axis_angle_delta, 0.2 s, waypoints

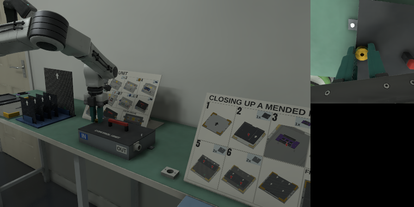R 734 -50 76, 0 0 -100, 73 -68 0, 23. Base. Camera 523 -1056 452, 43 86 -29, 89 -45 1

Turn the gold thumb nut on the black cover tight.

position: 0.0 0.0 0.0; rotation: 0.00 0.00 -1.00 28.0; gripper: 0.0
base: 0.0 0.0 0.0
